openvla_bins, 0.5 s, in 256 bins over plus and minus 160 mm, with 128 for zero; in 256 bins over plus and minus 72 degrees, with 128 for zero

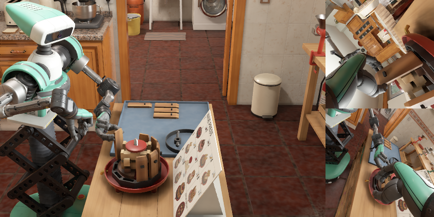R -308 95 1461, 2 88 48, 34 -46 82, 30, tips 15 24 124, 24 69 126, 6 69 126, -10 40 66, -21 39 60. L -190 106 1632, 78 29 -56, 63 -36 69, 38, tips 15 -20 124, 24 -73 125, 6 -73 125, -10 -43 56, -22 -42 51. Base. Camera 1030, 0 -89 -46

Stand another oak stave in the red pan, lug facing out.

128 128 128 128 128 128 80 128 128 128 128 128 128 128 128 128 128 128 128 128 128 128 132 130 127 126 127 129 62 128 128 128 128 128 128 128 128 128 128 128 128 128 128 128 128 128 128
